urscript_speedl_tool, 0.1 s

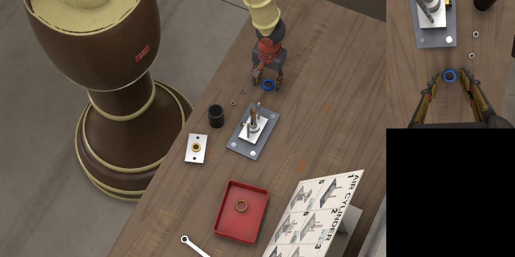R 97 1744 987, 0 100 0, -88 0 48, 51. Camera 1767, -7 90 43, 100 8 0

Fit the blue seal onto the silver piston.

speedl(in_tool([0.000, 0.000, 0.000, 0.00, 0.00, 0.00]), a=5)
rq_move(188)
